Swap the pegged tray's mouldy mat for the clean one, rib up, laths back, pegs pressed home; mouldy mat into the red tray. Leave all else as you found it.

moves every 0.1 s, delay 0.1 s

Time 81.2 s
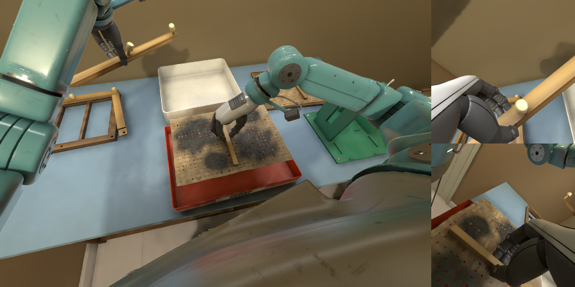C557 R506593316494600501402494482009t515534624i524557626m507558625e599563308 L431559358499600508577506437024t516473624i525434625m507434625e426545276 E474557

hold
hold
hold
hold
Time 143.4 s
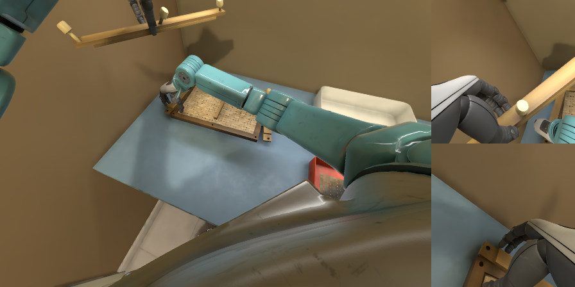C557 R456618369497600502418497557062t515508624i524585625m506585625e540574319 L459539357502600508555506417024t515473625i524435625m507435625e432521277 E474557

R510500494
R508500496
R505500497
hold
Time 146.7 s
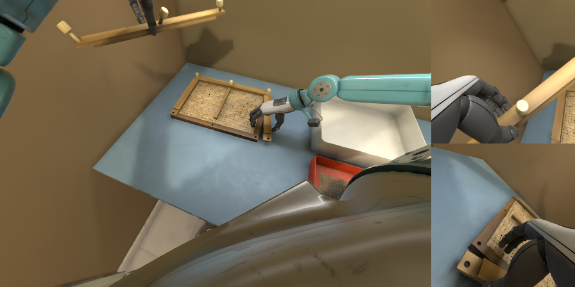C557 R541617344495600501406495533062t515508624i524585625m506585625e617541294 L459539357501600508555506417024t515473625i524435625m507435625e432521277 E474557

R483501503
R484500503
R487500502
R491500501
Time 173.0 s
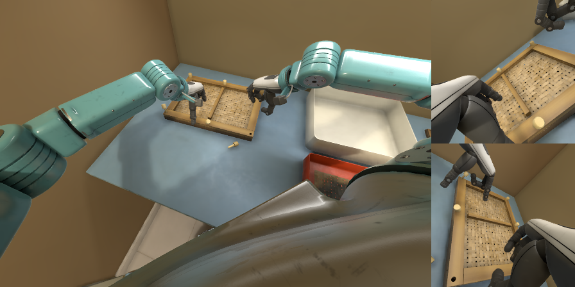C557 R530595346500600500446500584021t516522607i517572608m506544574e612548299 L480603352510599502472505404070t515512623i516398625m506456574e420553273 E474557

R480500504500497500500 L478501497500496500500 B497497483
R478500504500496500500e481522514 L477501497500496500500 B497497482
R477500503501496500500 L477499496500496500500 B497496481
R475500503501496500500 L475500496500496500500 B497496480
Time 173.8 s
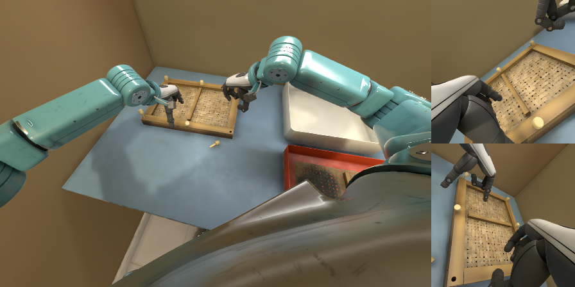C557 R510595348500600500436500577021t516522607i517572608m506544574e594565310 L460604348510599503483504402070t515512623i516398625m506456574e405553266 E474557

R471500501500496500500 L470499492500495500500 B496495477
R471500500500496500500 L471500492500495500500 B496495477
R472500500500495500500 L473500491500496500500 B497496476
R472500500500495500500 L473500491500496500500 B497496477
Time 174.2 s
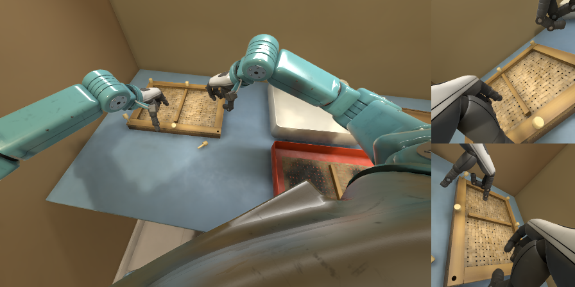C557 R497595349500600500430500572021t516522607i517572608m506544574e581570316 L446603344510599504491505401070t515512623i516398625m506456574e396553259 E474557

R471500499500495500500 L472501491500495500500 B497495477
R472499498500495501500 L473500491500495500500 B497495478
R474500498500496501500 L476500491500496500500e486496487 B497496479
R475501498500496500500 L476500490499496500500 B497496480
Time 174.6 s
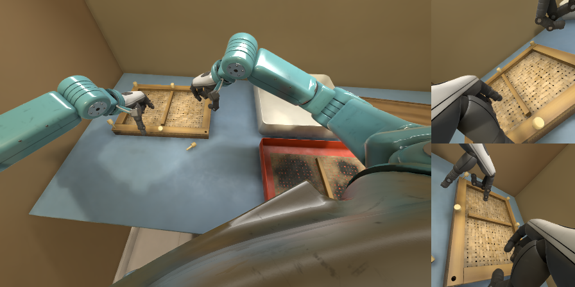C557 R486595348500600499426500567021t516522607i517572608m506544574e571572318 L436604341510599504497505400070t515512623i516398625m506456574e390553253 E474557

R476500497501496500500 L477500490500496500500 B497496481
R479500498501496500500 L480500491500496500500 B497496482
R480500498500497500500 L481500492500497500500 B497497483
R481500497500497500500 L482500492500497500500 B498497485
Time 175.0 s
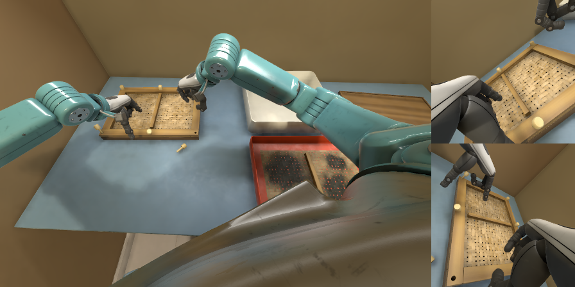C557 R475595347500600500422500563021t516522607i517572608m506544574e562572320 L426604337510599505503505400070t515512623i516398625m506456574e385553247 E474557

R483500497500497500500 L485500493500497500500 B498497487
R486500498500497500500 L487500494500497500500 B498498488
R489500498 L489500494 B498498490
R490500498500499500500 L491500495500499500500 B499498492
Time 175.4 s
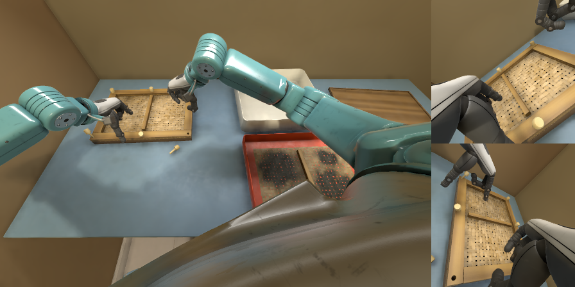C557 R470595346500600500420500560021t516522607i517572608m506544574e557572321 L421604334509599505506505400070t515512623i516398625m506456574e382553244 E474557

R493500499500499500500 L493500497499499500500 B500499494
R496500500 L496500499499499500500 B500499496
L498500499
hold
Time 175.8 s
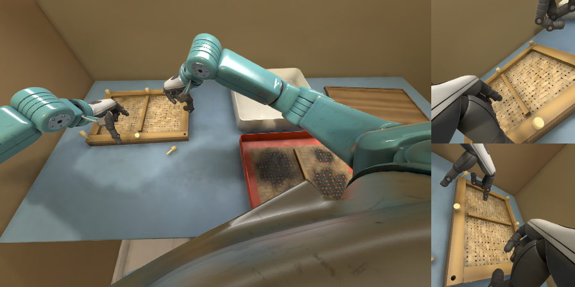C557 R468595346500600500419500559021t516522607i517572608m506544574e555572321 L419604333509599505508504400070t515512623i516398625m506456574e381552242 E474557

hold
hold
R500500500
L500500500
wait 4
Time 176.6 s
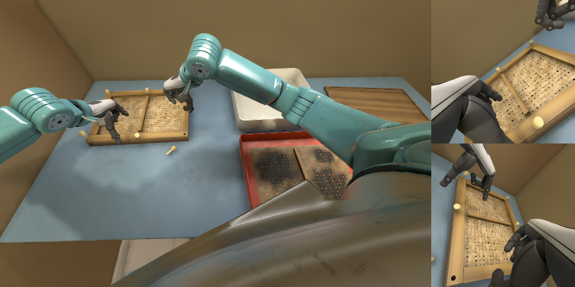C557 R468595346500600500419500559021t516522607i517572608m506544574e555572321 L419604333509599505508504400070t515512623i516398625m506456574e381552242 E474557

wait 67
R495502498501502502500 L496500500499499500500t500490501i499505500
R489504495502505504500 L492501500498499499500t500484501i499511500
R482508490504509508500 L486502500497498498500t500485499
R476511487505512510500 L481502500496497498500t500489493i500506498
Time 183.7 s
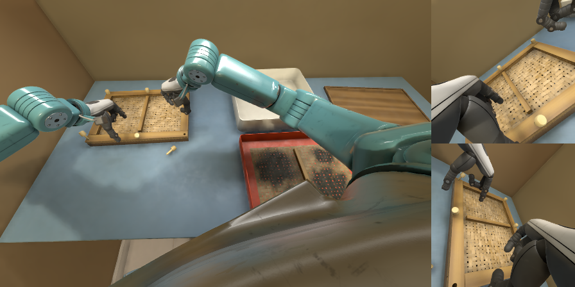C557 R462598343492600504426491567021t516522607i517572608m506544574e553576319 L415604333511599501510500401048t515496623i515410626m506456574e381552242 E474557

R472511485505513512500 L475503501495496498500t500488486i500507490
R471511485505514512500 L471504501494495498500t501490485i501511482
R471512485506514512500 L467504501493495497500t501490489i501510484
R471512485506514512500 L465504501493494497500t500495495i501509492
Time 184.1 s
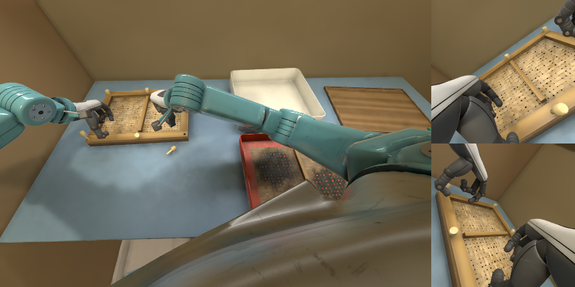C557 R451602338479597513441477578021t516522607i517572608m506544574e545585311 L404606333514599494516492402030t516484608i516422609m506456574e381551242 E474557

R472512485506514512500 L464504501493494497500t500497498i501503498
R472512485506514512500 L464505501492494497500t500497499i500504500
R471511485506513512500e475514475 L466504501493494497500t500497499i500502499m500500499
R472511486506513511500e475510476 L469504501494495497500t500499500i500502500m499500500
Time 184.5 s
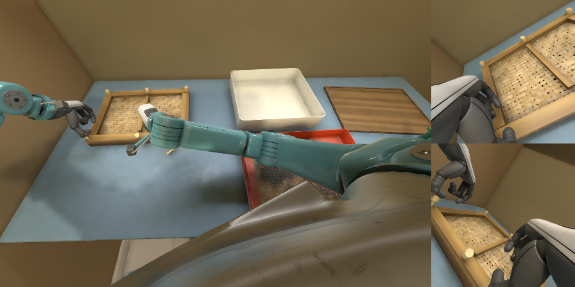C557 R436607331465589528466460585021t516522607i517572608m506544574e535593300 L387608333521596484525479405022t516479606i517427607m506456574e383550245 E474557

R479509489505510509500 L473503501494496498500i500502499m500500499
R486506492503507506500 L479503501495497498500t501496499i501506498m500500498
R493503497 L485502501497497499500t500501500i500501500m501500500
R498501499500501501500 L490501500498498500500t501500500i499498501m500500501
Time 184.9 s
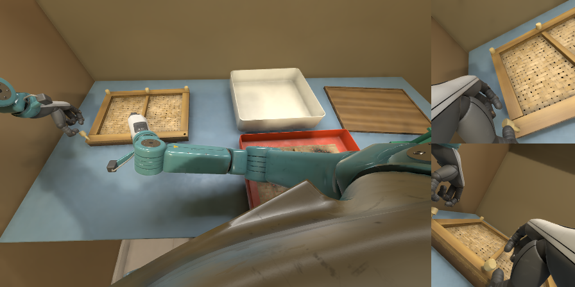C557 R431609329461586535477455586021t516522607i517572608m506544574e528595293 L379609333525595479528472408020t517478606i517431607m507456573e386550250 E474557

R500500500500500501500 L495501500499499500500t500501500i499497501
hold
hold
hold
R499502501t501505500i501495500 L500503499t500496500i500505500
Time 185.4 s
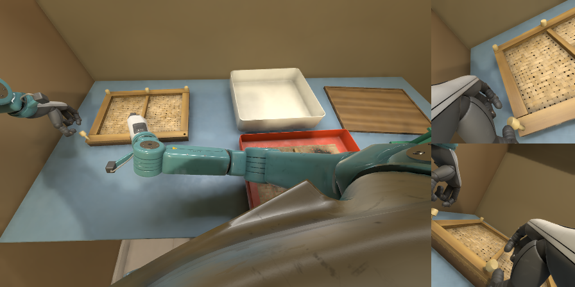C557 R431609329461585535478455586021t516522607i517572608m506544574e528595293 L379609333525595479529472408021t517478606i517428607m506456574e387550251 E474557

R497506503 L500506498500500501500
R494510505501500500500i501495500 L501511497t501496500i501505500
R493513506i500495500 L503514497i501505500
R494511505i500495500 L503512497t500498500i500505500
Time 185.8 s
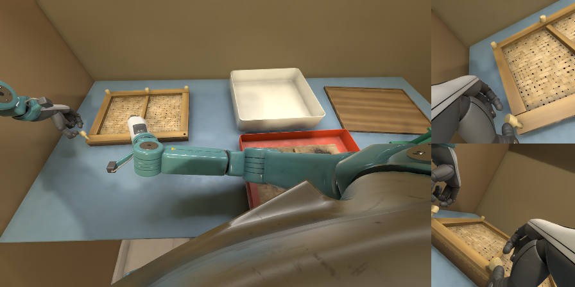C557 R429613331461585535477454586013t517527607i517566608m506544574e527595293 L379613332524595479529472408014t517474606i518434608m506456574e386552250 E474557

R496508503t500501500i500495500 L502508498t500498500i500505500
Rt501503500i501495500 L501505499t500497500i500505500
Rt501504500i501494500 Lt500496500i500505500
Rt500504500i501494500 L500500500t500496500i500505500
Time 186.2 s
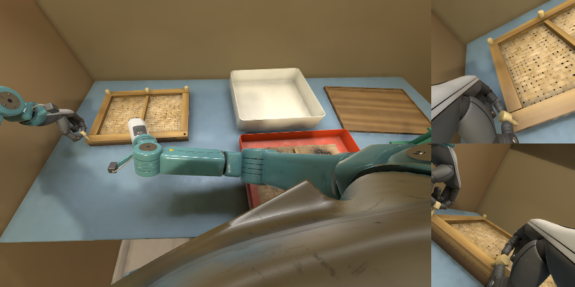C557 R428615332461585535477454586006t518530607i518559609m506544574e526595292 L380616332524595479529472408007t517470606i518441608m506456574e386553249 E474557

Rt500500499i500499499 Lt500501500i500501500
R500501501t500506496i501493495m500500498 Lt501494497i501507496m500500499
Rt501514492i502487491m500500497 Lt502486493i503513491m500500497
Rt502520490i504482488m500500497 Lt503480490i504517488
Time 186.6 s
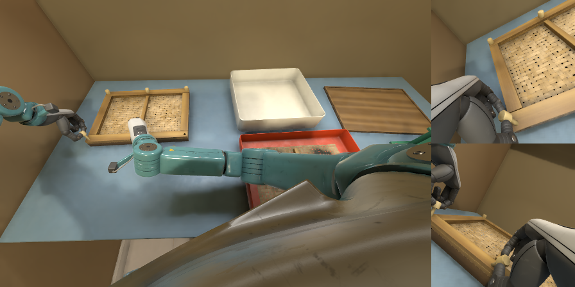C557 R428615332461585535478454586005t518531606i518559608m506544573e526595292 L380615332524595479529472408005t518469606i518442607m506456573e386553249 E474557

Rt501514493i503485491m500500497 Lt502482490i504516489m500500497
R500500500t501510495i503488493m500500497 Lt502480489i504519489m500500497
Rt500506496i502491494m500500497 Li504519488m500500497
R500500500499500499500m500500497 L500500500501500501500m500500497
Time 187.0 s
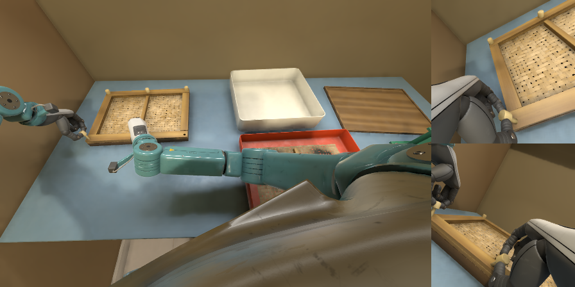C557 R428615332461585535478454586004t518532606i521560609m506544569e526595292 L380615332524595479529472408004t518468607i518442608m506456569e386553249 E474557

R499499501497500496500m500500497 L501500500503500504500e493496492
R497498502494500493500e490489511 L501499499506500508500t502480488m500500497
R497497503491500490500m500500497e486481517 L502498498509500510500
R496497503489500488500t500507497i501489494m500500497e483477518 L503498497510500511500m500500497
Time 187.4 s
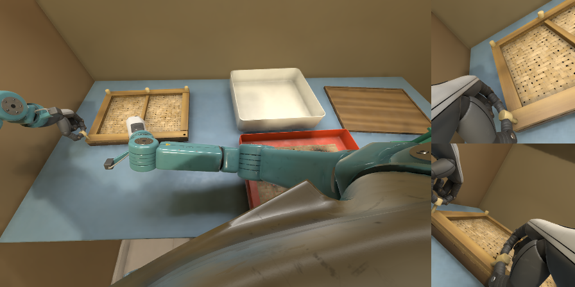C557 R428615332469591528474463589004t518533606i519560608m506544566e522591296 L380615332514598487531483406004t517468607i519442608m506456566e382552243 E474557

R496497502488500487500t500509495i501487492e481475516 L504498496511500512500
R497498503488500487500t501511494i502485491m500501498e481474514 L504499496511500513500
R496497503488500487500t501509495i503487492e480473512 L504499497511500513500t503480487m500499499
R496498503488500487500t500511494i503485491e479473510 L503499497511500512500
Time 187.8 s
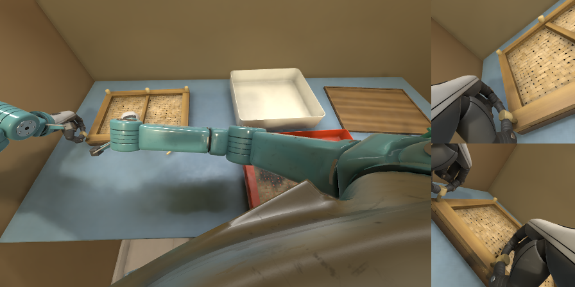C557 R427614333487599512469485594005t519532606i518560608m506545563e514580302 L381614331495600503532504405004t518468607i519442608m506456564e378552236 E474557

R497498503490499489500t500510494i503486491e482474508 L503499498509500510500
R498499503492499492500t500511494e486477506 L503499499507500508500
R499499502496500495500t500507496i500489493 L502499500504500505500
Rt500506497i502490494
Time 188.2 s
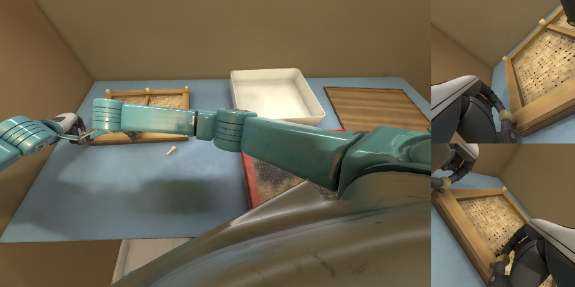C557 R426614334501600500467500594005t519532606i518560608m506545563e508571305 L381614331483598514531518407004t518468607i519442608m506455563e377555232 E474557

hold
hold
L498500501498500497500
Re501497504 L497500501496500494500
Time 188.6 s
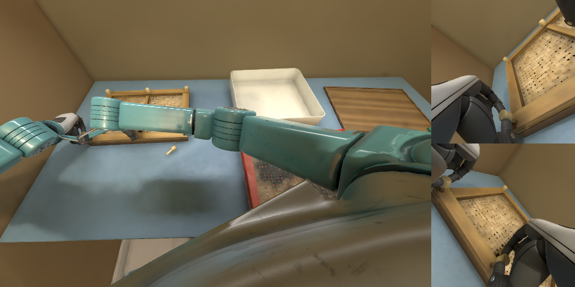C557 R426614334501600500467500594005t519532606i518560608m506545563e508571305 L381614331485598513531517406004t518468607i519442608m506455563e377554233 E474557

L498500500495500493500
Re501495505 L499500500495500494500
L499499500
L500500500499500499500
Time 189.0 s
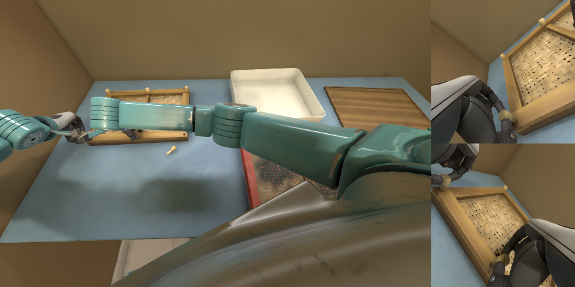C557 R426614333500600500467500595005t519532606i518560608m506545563e508569306 L381614330493600506532508406004t518467607i519442608m506455563e377552234 E474557

hold
L500500500
hold
R500501500
Re500497502
hold
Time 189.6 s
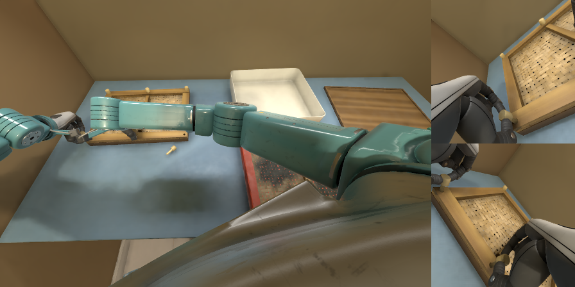C557 R426614333501600500467500595005t519532606i518560608m506545563e508568307 L381614330493600506532508406004t518467607i519442608m506455563e377552234 E474557

R500500500
hold
hold
R500502500t499505497 L500501500
R500503500e500496502 L500503500
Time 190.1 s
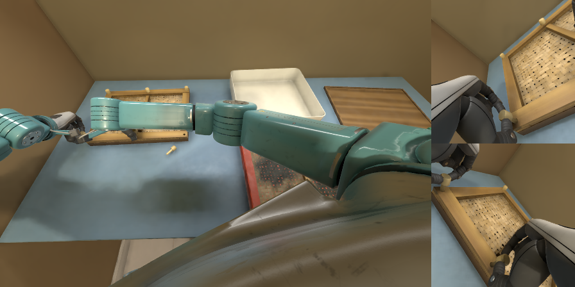C557 R426614333500600500467500594005t519532606i518560608m506545563e508568307 L381614330493600506532508406004t518467607i519442608m506455563e377552234 E474557

R500504500e500494504 L499504500
R500503501e500495503 L499504500
R500504501e500497502 L500505500
R500504501t499507496i503488492e500497502 L500506500
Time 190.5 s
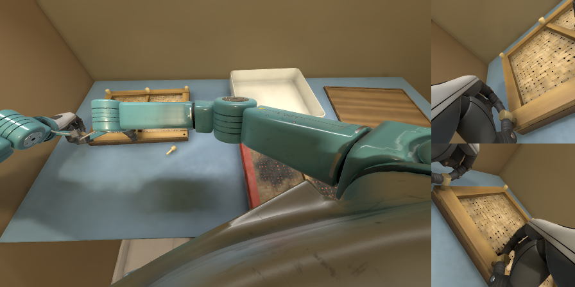C557 R426615334500600501467500595005t519532606i518560608m506545563e508566308 L381615331493600507532508406004t518467607i519442608m506455563e377553234 E474557

R500505500t499509495i503486491e500497502 L499506499
R500505500t499511494i502484490e500497502 L499506499
R500505500t500513493i501483489e500497502 L500507500
R500506500499500500500t502515492i502481487e500497502 L500508500
